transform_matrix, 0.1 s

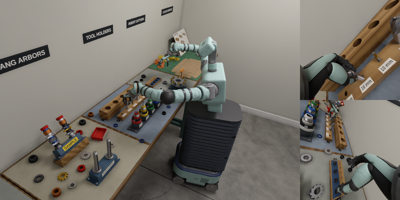R 480 -343 202, 0 0 -100, 87 49 0, 62, tips 13 2 105, 20 77 105, 6 77 105. L 669 213 81, 0 0 -100, -96 26 0, 9, tips 12 -27 105, 21 -47 106, 6 -49 105. Base. Camera 254 1501 1002, 15 -82 -55, -97 -22 6
right matrix: -0.491 0.871 0.002 0.480 0.871 0.491 -0.001 -0.343 -0.002 0.001 -1.000 0.202; gripper: 0.062; thumb: 0.013 0.002 0.105; index: 0.020 0.077 0.105; middle: 0.006 0.077 0.105
left matrix: -0.264 -0.965 -0.003 0.669 -0.965 0.264 -0.002 0.213 0.003 0.002 -1.000 0.081; gripper: 0.009; thumb: 0.012 -0.027 0.105; index: 0.021 -0.047 0.106; middle: 0.006 -0.049 0.105
base: 0.000 0.000 0.000

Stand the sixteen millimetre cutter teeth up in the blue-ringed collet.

right matrix: -0.491 0.871 0.002 0.480 0.871 0.491 -0.001 -0.343 -0.002 0.002 -1.000 0.202; gripper: 0.063; thumb: 0.013 0.001 0.105
left matrix: -0.264 -0.965 -0.003 0.670 -0.965 0.264 -0.002 0.213 0.003 0.002 -1.000 0.090; gripper: 0.000; thumb: 0.014 -0.036 0.102; index: 0.019 -0.041 0.104; middle: 0.005 -0.044 0.104
